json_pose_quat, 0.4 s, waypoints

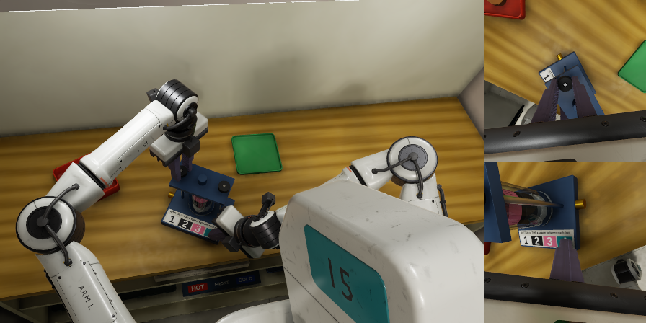R 396 86 39, 35 33 -87, -61 -62 -49, 0. L 519 152 171, 0 0 -100, 62 -78 0, 26. Camera 43 187 990, 50 -19 -85, -19 -98 11
{"right": {"position": [0.396, 0.086, 0.039], "rotation": [0.229, -0.895, 0.369, -0.103], "gripper": 0.000}, "left": {"position": [0.519, 0.152, 0.171], "rotation": [0.002, 0.945, 0.328, 0.000], "gripper": 0.026}}

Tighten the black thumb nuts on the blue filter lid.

{"right": {"position": [0.397, 0.085, 0.033], "rotation": [0.225, -0.895, 0.371, -0.104], "gripper": 0.002}, "left": {"position": [0.520, 0.153, 0.170], "rotation": [0.002, 0.956, 0.293, -0.001], "gripper": 0.019}}
